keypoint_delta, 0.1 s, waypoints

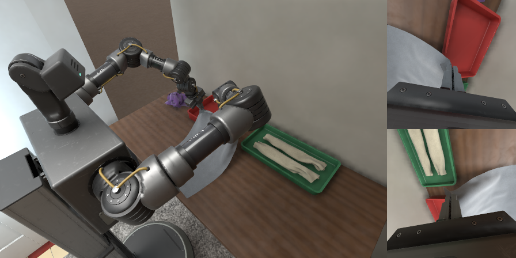R 160 714 736, 30 91 28, -67 41 -62, 2. L -22 712 932, 30 91 28, 66 -41 63, 2. Base. Camera 1755, -6 68 73, 100 9 0

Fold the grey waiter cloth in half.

R506475507503499500497502494 L504473503501500503495503497 B500500501
